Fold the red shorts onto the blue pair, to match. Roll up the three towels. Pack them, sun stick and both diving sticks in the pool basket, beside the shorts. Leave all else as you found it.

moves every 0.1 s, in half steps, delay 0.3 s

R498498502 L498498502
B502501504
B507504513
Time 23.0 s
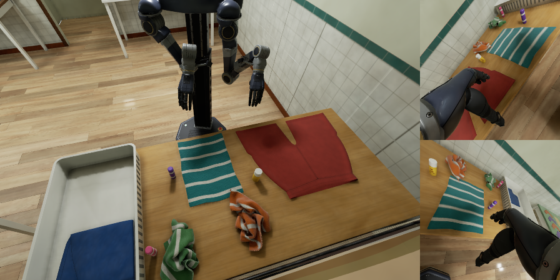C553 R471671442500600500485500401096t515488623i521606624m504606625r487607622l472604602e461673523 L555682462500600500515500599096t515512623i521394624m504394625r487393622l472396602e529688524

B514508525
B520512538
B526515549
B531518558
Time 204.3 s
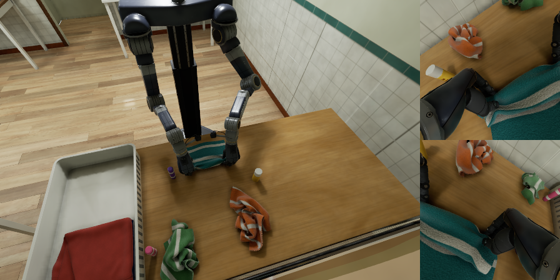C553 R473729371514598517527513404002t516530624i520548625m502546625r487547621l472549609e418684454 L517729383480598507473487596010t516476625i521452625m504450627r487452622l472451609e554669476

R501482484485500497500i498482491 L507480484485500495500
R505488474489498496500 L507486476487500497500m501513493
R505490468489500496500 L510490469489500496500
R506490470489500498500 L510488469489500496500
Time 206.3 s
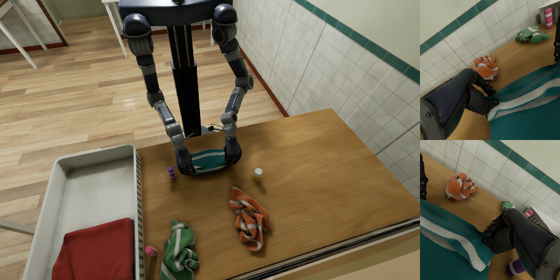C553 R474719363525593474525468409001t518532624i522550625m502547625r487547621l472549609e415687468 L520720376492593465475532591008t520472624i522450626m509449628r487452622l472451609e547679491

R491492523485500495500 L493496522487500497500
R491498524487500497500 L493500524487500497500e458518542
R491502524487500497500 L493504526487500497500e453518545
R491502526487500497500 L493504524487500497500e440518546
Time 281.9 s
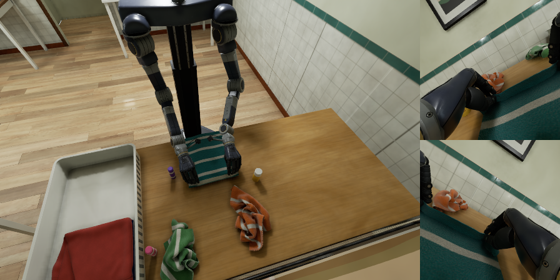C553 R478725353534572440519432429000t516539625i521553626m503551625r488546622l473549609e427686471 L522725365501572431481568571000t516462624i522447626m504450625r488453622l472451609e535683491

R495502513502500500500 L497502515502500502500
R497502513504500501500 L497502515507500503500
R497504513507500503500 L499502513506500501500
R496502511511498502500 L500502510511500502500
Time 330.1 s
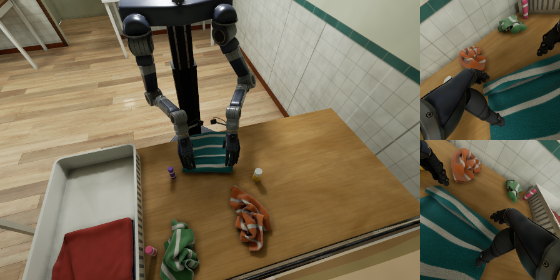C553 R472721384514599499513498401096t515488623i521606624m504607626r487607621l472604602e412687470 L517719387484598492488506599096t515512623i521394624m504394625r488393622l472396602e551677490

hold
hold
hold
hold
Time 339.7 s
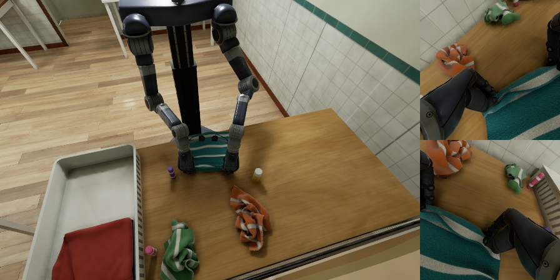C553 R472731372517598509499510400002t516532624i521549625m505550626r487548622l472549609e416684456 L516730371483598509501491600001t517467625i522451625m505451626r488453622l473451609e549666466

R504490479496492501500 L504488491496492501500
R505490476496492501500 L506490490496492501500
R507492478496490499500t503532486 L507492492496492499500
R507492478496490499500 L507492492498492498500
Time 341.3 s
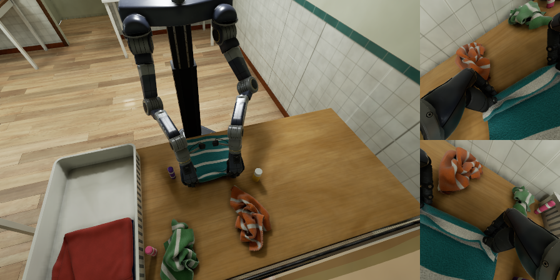C553 R479727351516599505525501403000t517534624i521550625m503548626r487547622l472549609e419676439 L521727362483598496476499597001t516466625i522451625m505451626r488453621l473451609e547666465

hold
R498498502
hold
hold
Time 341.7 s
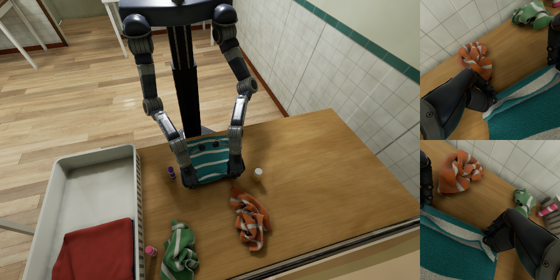C553 R480727350517598505526500403000t517534624i521550625m503548626r487547622l472549609e419676438 L522727362483598495474500597001t516466625i522451625m505451626r488453621l473451609e547666465

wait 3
Re513500503
Re524502509
Re529504510
Re529502510
Re529500510
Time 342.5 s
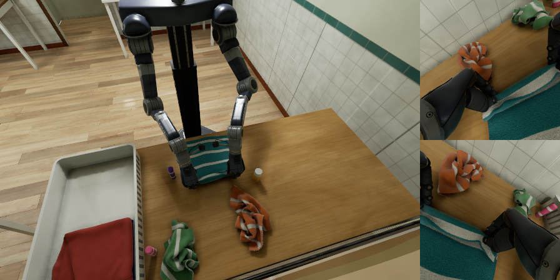C553 R479727350517598505526500403000t517534624i521550625m503548626r487547622l472549609e422677440 L522727362483598495474500597001t516466625i522451625m505451626r488453621l473451609e547665465

Re528500508
Re528500508
Re528498508
R499496504494500499500 L499496506493500497500
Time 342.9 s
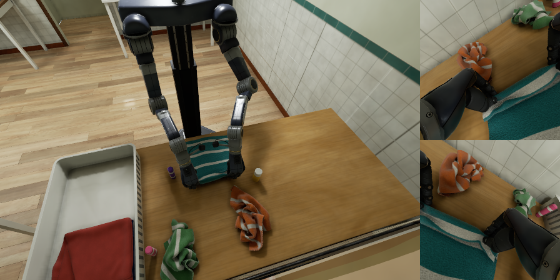C553 R480727350517598505526500403000t517534624i521550625m503548626r487547622l472549609e427677443 L522727362483598495474500597001t516466625i522451625m505451626r488453621l473451609e547666465

R496492511483500498500 L499494513485500495500
R494490518476500495500 L496494517478498494500
R494490518476498493500 L494492520476498493500
R496494517476498493500 L494494520476500493500e493530544
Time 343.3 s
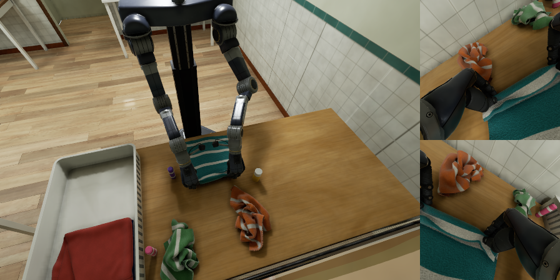C553 R479727350518598501526497404000t517534624i521550625m503549626r487547622l472549609e429679448 L522726362485598492474504597001t516466625i522450625m505451626r488453621l473451609e547668468

R496496517476500493500 L494496518476500493500e487530546
R496498517476500493500 L493500516474500493500e476532548
R496500517476500493500 L495500515474500493500
R494502518476500493500 L496500517476500493500
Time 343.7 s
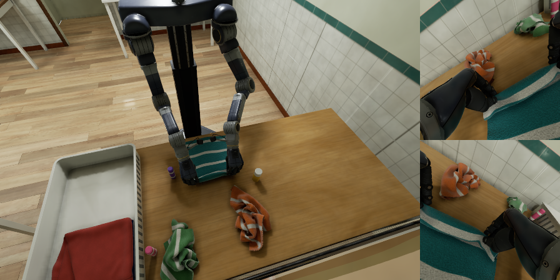C553 R479725353522596483526477406000t517534624i521550626m503549626r487547622l472549609e425684458 L521725365490596474474522594001t516466625i522450626m505450626r488453621l473451609e545675479

R494502518476500493500 L494502520476500493500
R494504518476500493500 L494502518476500493500
R496504519476500493500 L495500515474500493500
R496504519478500493500 L496502517476500495500
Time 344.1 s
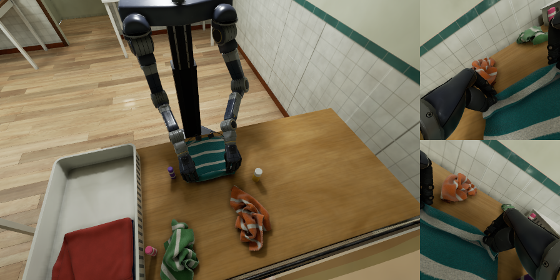C553 R478725356527590466525459412000t517535624i521550626m502549626r487547622l472549609e421687467 L520725368494590456476541588000t516465625i522450626m505450627r488453621l473451609e537683490

R496504519483500496500 L494506522483500496500
R496506521487500497500 L495508524489500494500
R496508521489500496500 L497510523489500496500
R494508520491500498500 L496506519489500498500
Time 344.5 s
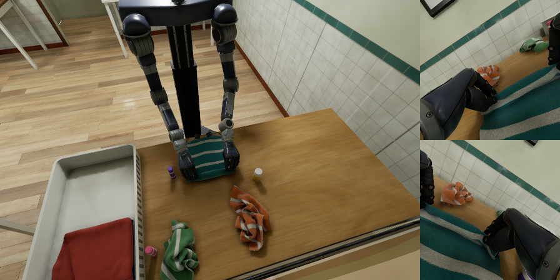C553 R477725359532581451522443420000t517535624i521551626m502549626r487547622l472549609e420687475 L519725371498581441478557579000t516465625i522449626m505450627r488453621l473451609e524687499

R494504511494500499500 Le492502508
hold
L496498501
hold
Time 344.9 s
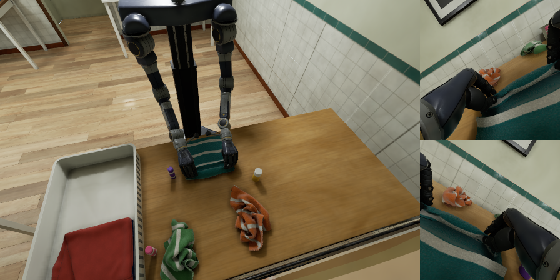C553 R476727363533577445521437425000t517535624i521551626m502549626r487547622l472549609e422687480 L518727375500577436479563575000t517465624i522449626m505450627r488453621l473451609e521687503

hold
hold
R501500496 L501498496498500498500
R504500489498500498500 L503498487495500497500
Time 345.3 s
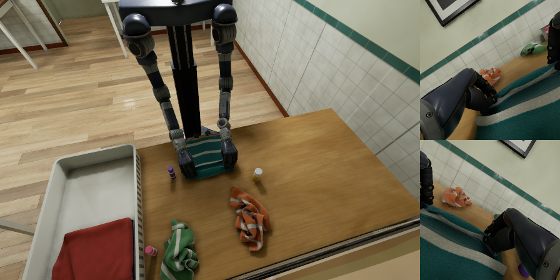C553 R476727363533576444521437426000t517535624i521551626m502549626r487547622l472549609e422687480 L518727375500577436479563575000t517465624i522449626m505450627r488453621l473451609e521688503

R505500487496502499500 L507498484
R505500487496500499500 L505500485496500499500
R505500487498500498500 L505498485
R503500485 L505500485
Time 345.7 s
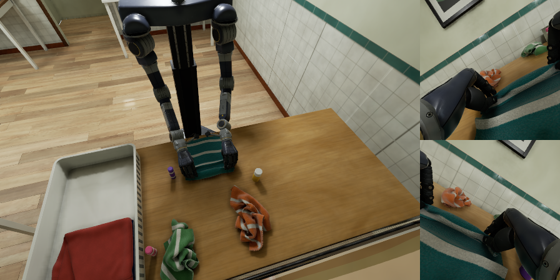C553 R476727361533575443520435426000t517535624i521551626m502549626r487547622l472549609e424687478 L519727372501575434480565574000t517465624i522449626m505450627r488453621l473451609e523687501

R505500487 L503500485
R503500485 L503500487
Rm503489494 L502500491
hold
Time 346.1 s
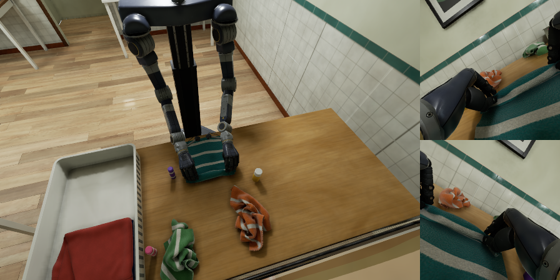C553 R478727357534575442520435427000t517535624i521551626m502549626r487547622l472549609e426687475 L520727369501574433480566573000t517465624i522449626m505450627r488453621l473451609e526686496

hold
hold
R500498500504498501500t501527488i498483492m502492495r500501500l500502500 L498498502506500501500t502472488i497517492m500509494r500498500l499498500
R500498502511498502500t499512495i499496497m501503498r500508500l499507501 L499498504511500504500t500487495i498504497m499497498r499490501l498492501
R498496502511500504500t498495500i500511501m500512500r499517501l499518501 L497500505513500503500t499505499i499489500m500486498r499484501l498485501
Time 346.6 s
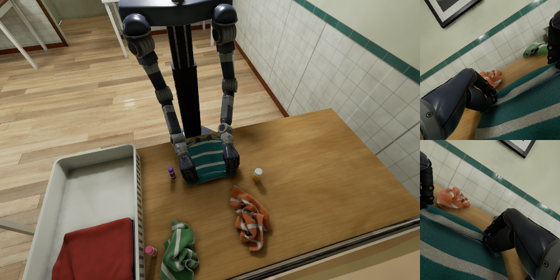C553 R478727356534575442520435427000t517535624i521551626m503549626r487547622l472549609e427687474 L520727367501574433480566573000t517465624i522449626m505450627r488453621l473451609e527686495

R500494500509502504500t498488501i500515500m500515500r500518500l500519500 L497498503511500504500t499511500i500483500m500483499r500484500l500483500
R498496502511502504500t498486502i500516500m500513499r501511499l501511499 L498494502511500504500t499514501i500483499m501486499l501489499
R499498506513500503500t498489501i500510499m500510499r501507499l501507499 L500492502513500503500t499512501i500490499m500493500r501492500l501493499
R498500509517500504500t499495500i500503499m500505500 L499496504517500504500t500509501i500497500m500498500l501495500e522496489
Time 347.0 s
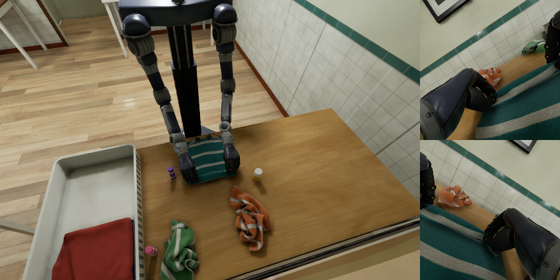C553 R478727356532579448521440423008t517535623i521558626m504557626r487559622l471561610e423687471 L520727368499579439478559578008t516465623i521443626m504440625r487441622l471440610e523687496

R502498508520500506500t500500499m500502500e474498473 L497498505519500504500i500501500r500497500
R501494506522498506500t500502500e481496471 L495498505522502506500
R499494504528498506500 L497496507528502508500i500501500
R501492506533500509500 L499494506535500509500
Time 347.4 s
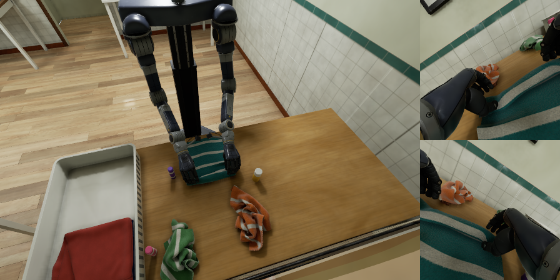C553 R478727357529586457523450416032t515522624i521570625m504569625r488569621l472571609e416687467 L520727369496586448476550584031t515477624i521430625m504430625r488431622l472429609e527686494

R499490506535500511500 L497492507535500511500t500501500
R499490506535498509500 L497492507535502511500
R499490506535500509500 L497488507535502509500t500497500
R499488506533500509500 L497486505533500509500t500496500
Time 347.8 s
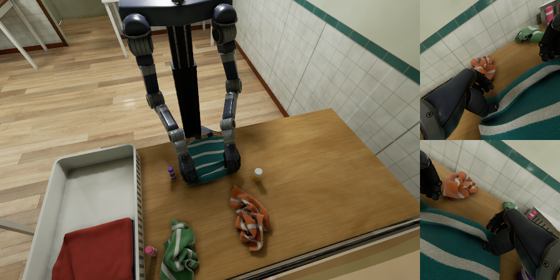C553 R477726359524595478525472407030t515524625i521569625m504569625r487569621l472572609e416685460 L519726370491595469474528592034t515479625i521431625m504430625r487430622l473428610e535682487

R499486506522500506500 L497488505522500506500
R497490507511500504500 L497490505511500502500
L499492504
hold
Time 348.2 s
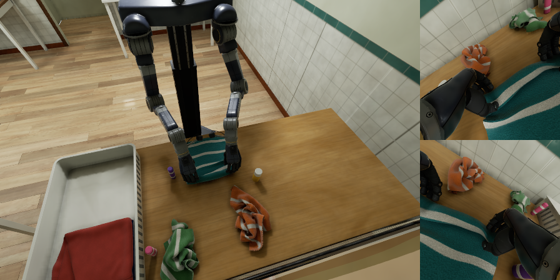C553 R477724361518598502526497404030t515524625i521569625m504569625r487569621l472572609e419682451 L519724372484598493474503596031t515476625i521431625m504430625r487430622l473428610e540677478

hold
R500498500
hold
hold
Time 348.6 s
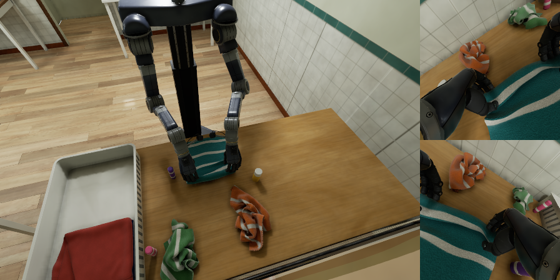C553 R477724362517598505526500404030t515524625i521569625m504569625r487569621l472572609e419682450 L518723373483599496474500597030t515475625i521431625m504430625r487430622l473428610e540677477

hold
R500490492496500499500 L503490495498500500500
R501482484493500497500 L505482487494500499500
R499478488492494500500 L504478491491504496500
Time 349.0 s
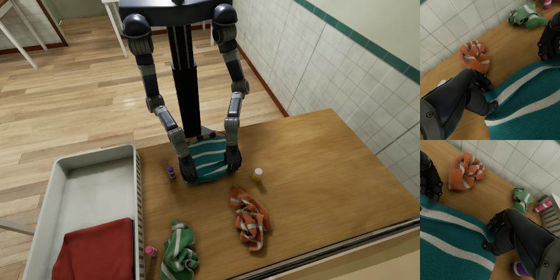C553 R477723361517599505526500404030t515524625i521569625m504569625r487569621l472572609e419682450 L518723373484599496474500597030t515475625i521431625m504430625r487430622l473428610e540677477

R500478500490488502500 L500478500490510494500
R499478513486484503500 L495480513490518492500e512504516
R495480526484480503500 L491480524489522488500e512508526
R492480537482476504500 L491480535489522486500
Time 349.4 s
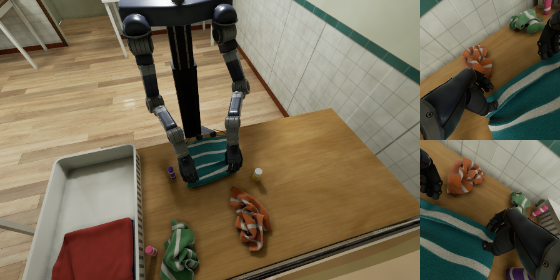C553 R477719359516599499531494405030t515524625i521569625m504569625r487569621l472572609e418682450 L519719370486599491477506597030t515475625i521431625m504430625r487430622l473428610e541676477

R490480541484478503500 L488482539489522488500
R493488526490486502500 L489488527492514493500
hold
R500500500
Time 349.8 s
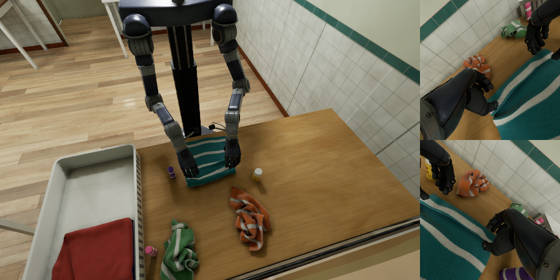C553 R476715365515598490546484413030t515524625i521569625m504569625r487569621l472572609e415685458 L518715377493598484495516599030t515475625i521431625m504430625r487430622l473428610e542680486

hold
hold
hold
hold
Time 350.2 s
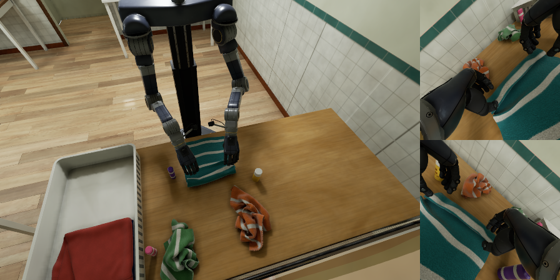C553 R475715366514598489548483414030t515524625i521569625m504569625r488569621l472572609e415685459 L517715377493598483497517599030t515475625i521431625m504430625r487430622l473428610e542680487

R498498502
hold
hold
hold
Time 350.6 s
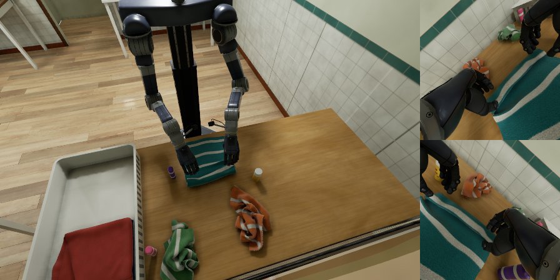C553 R475715366514598489548483414030t515524625i521569625m504569625r488569621l472572609e415685459 L517715378493598483497517599030t515475625i521431625m504430625r487430622l473428610e542680487

Li500499500
Lt515494500i501489501m500495502r500499500
Lt539476492i502464497m500477504r499488502l499496500
Lt549457477i504446486m500446497r498468501l495485498
Lt535443462i505443473m500432482r496440486l490463488
Lt502442456i503465479m500446476r496441475l490459480
Lt485462471i501486490m500477485l494469480
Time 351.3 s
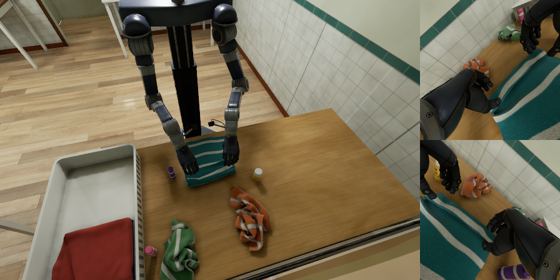C553 R475715366514598489548483414030t515524625i521569625m504569625r487569621l472572609e415685459 L517715378493598483497517599037t544462622i522406625m504414629r487422623l472426610e542680487

Lt486483488i501493493m500491492l498487488
Lt493496498m500495494r500495495l499494493
Rt501500500 Lt498499500l499497497
Rt515506500i501511501m500505502r500501501 Lm501500499
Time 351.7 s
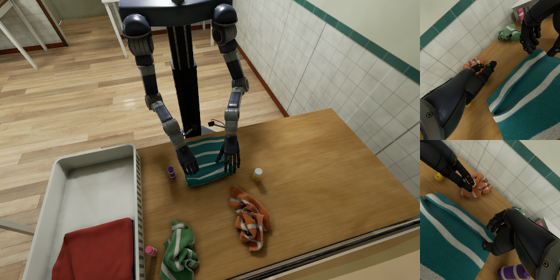C553 R475715366514598489548483414030t515524625i521569625m504569625r487569621l472572609e415685459 L517715378493598483497517599027t559398575i526360602m504352608r482358601l461381589e542680487

Rt539524492i502534497m500523504r499514503l499504500 Lm501501500
Rt549544477i504557484m500554497r497539499l494519497 Lm500497495
Rt535557462i504554477m500568482r496555489l491532491 Li500497497
Rt502558456i503537477m500554476r496557474l491540481
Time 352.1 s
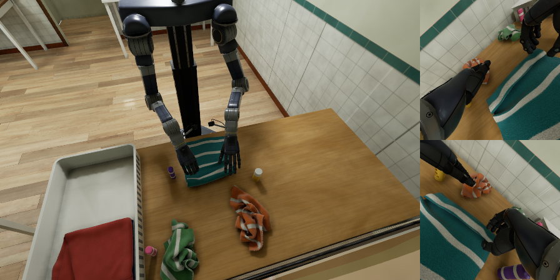C553 R475715366514598489548483414032t525528625i521576626m504573627r487571622l472572609e415685459 L517715378493598483497517599027t556396575i527358599m504351607r482355598l460377585e542680487

Rt490537471m500523485l495527484 Lm500496495
Rt490515487i501507492m500510491l498514489
Rt492504499m501506494r500504495l499506494 Lm500501500
Rt495502500l499505494 L500500508m500497496
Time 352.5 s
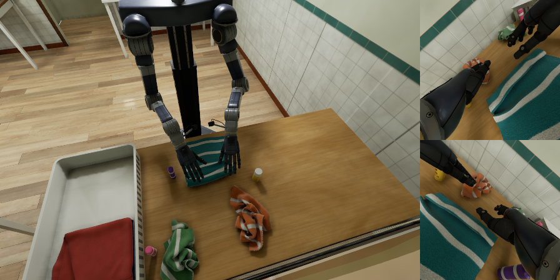C553 R475715366514598489548483414033t567594580i526639602m504646610r483636606l462612596e415685459 L517715378493598483497517599028t556396575i527356597m504350606r482355598l460377585e542680487

R500504502i500501499r500501499 L494502538502500500500i500501500
R500508500 L489504570504500501500
R500510500500500502500 L489506580504500501500
R500510500 L488508576506502501500
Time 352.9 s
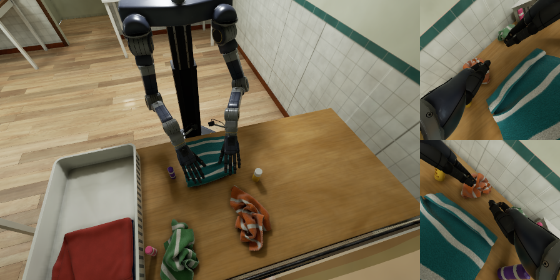C553 R475715366515598489548483414030t556603575i527643597m505653603r482644598l461622586e415685459 L517715379493598483497516599028t556396575i527356596m504351608r482355598l460377585e540682490

R500514500 L489512570506502501500
R500514498 L490516566506500501500i500500501
R500514498 L488518560506500501500
R500514498 L489518554504500501500
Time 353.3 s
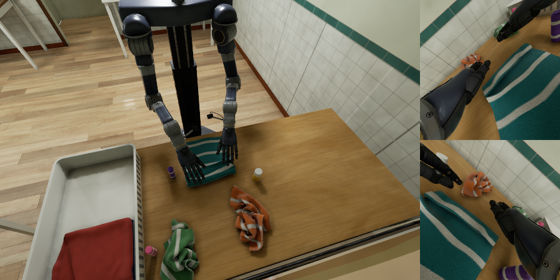C553 R476717366514598489548484414030t556604574i527643597m505653602r482645597l460623585e415685458 L514717396492599487498513599028t556396575i527357596m504350606r482355598l460377585e526687506

R500514498 L490520547504500501500
R500516500 L491522543506500501500e425486522
R502516500 L490528541e435484520
R502518498 L492532537504500499500e447484520
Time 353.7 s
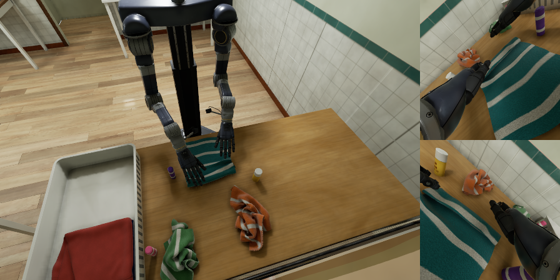C553 R476721365514598489548484414030t556604574i527643597m505653602r482645597l460623585e415685458 L512721408491599490497510599028t556396575i527357597m504350606r482355598l460377585e505687515

R500518498 L491536533
R500518498 L493536526504500501500
R500518500 L496532517
R500516500 L498526511
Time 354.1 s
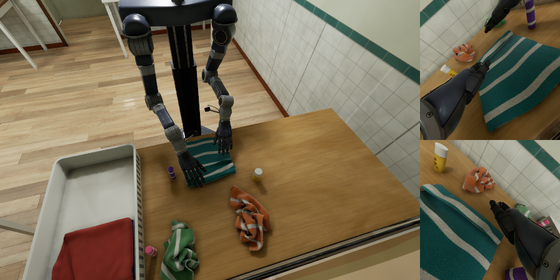C553 R476725364514598489548484414030t556604574i527643597m505653602r482645597l460623585e415685458 L510727417491599493497506600028t556396575i527357597m504350606r482355598l460377585e491683520

R500514502 L499520506
R500512502 L499518506
R500512502 L499516504
R500510500 L498512502
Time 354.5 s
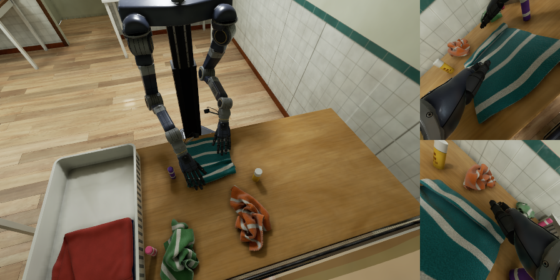C553 R476729364514598489548484414030t556604574i527643597m505653602r482645597l460623585e415685458 L509734420490599495497505600028t556396575i527357597m504350606r482355598l460377585e490682521

R500506500 L500506502
Lm500500499
Lm500500499
Lm500499498
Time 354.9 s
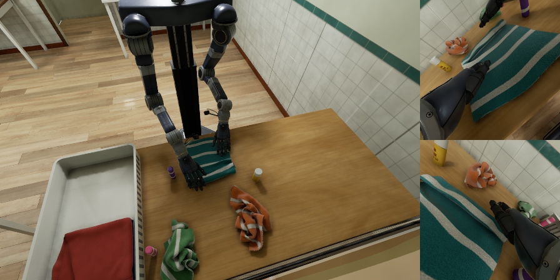C553 R476732363514598489548484414030t556604574i527643597m505653602r482645597l460623585e415685458 L509737420491599495497505600029t556396575i527357597m504349605r482355598l460377585e490682522

Lm500496493
Lm500499496
Lm500498495
L500500502m500497492
Lm500497495
R500498502 Lm500499500
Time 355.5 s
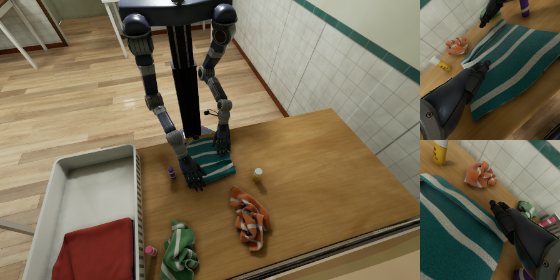C553 R476732363514598489548484414030t556604574i527643597m505653602r482645597l460623585e415685458 L509738420490599495497505600029t556396575i527357597m504348603r482355598l460377585e490682522

Lm500498500
Lm500500502
Lm500502504
Le513504503
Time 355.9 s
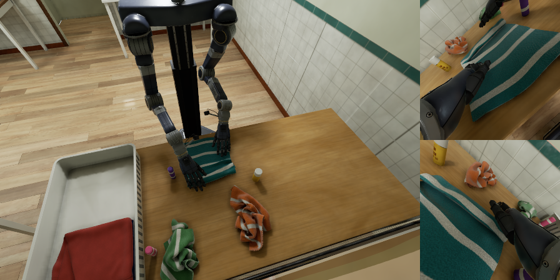C553 R476732363514598489548484414030t556604574i527643597m505653602r482645597l460623585e415685458 L509738420490599495497505600031t556396575i527357597m504345598r482355598l460377585e490682522

Le522506506
Le522506506
L499498506
L497498513
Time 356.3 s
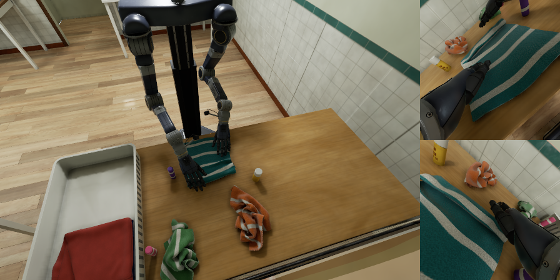C553 R476732363514598489548484414030t556604574i527643597m505653602r482645597l460623585e415685458 L509738420490599495497505600030t556396575i527357597m504346601r482355598l460377585e492683522

L494500518
L494500520
L494500520
L496498517e499496515
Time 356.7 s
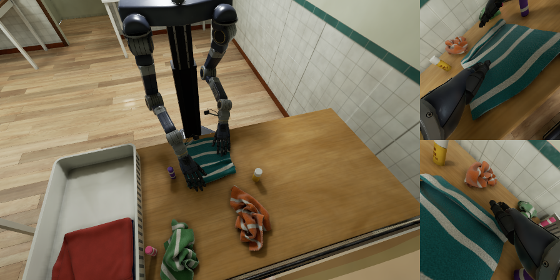C553 R476732363514598489548484414030t556604574i527643597m505653602r482645597l460623585e415685458 L509738422490599495497505600030t556396575i527357597m504346602r482355598l460377585e491682524

L494498518e503496516
L496500517e501496514
L498500511e502498508
hold
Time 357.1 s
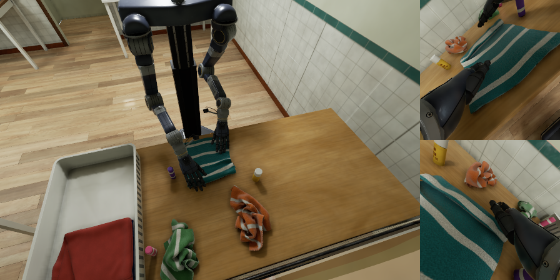C553 R476732363514598489548484414030t556604574i527643597m505653602r482645597l460623585e415685458 L507737426491599495497505600030t556396575i527357597m504346602r482355598l460377585e489681528

hold
hold
hold
L500488502
L500476502
